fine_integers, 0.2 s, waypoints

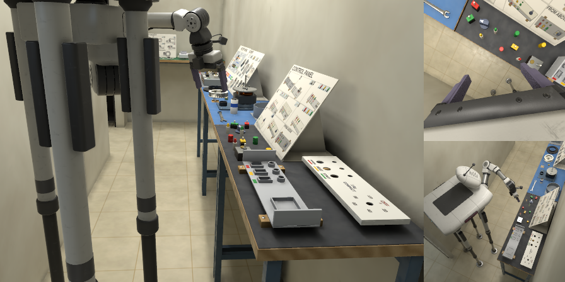R 531 -206 208, 25 -17 -95, -44 -90 5, 110. Base. Camera -611 -528 405, 91 25 -32, 27 -96 3
53074,-20645,20811,29207,-6675,4311,11000,0,0,0

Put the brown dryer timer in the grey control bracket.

50259,-24806,20199,27777,-10233,4593,11000,-2,0,0
